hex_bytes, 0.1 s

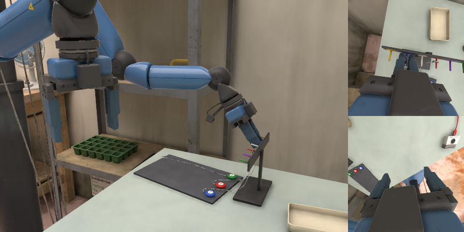R -158 175 525, 0 100 0, -79 0 -61, 94. L 246 344 878, 51 82 -26, -46 0 -89, 14. Camera 478, 0 28 96, 100 1 0

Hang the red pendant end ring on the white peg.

8008008008008008000007F78017DB800800800FFE
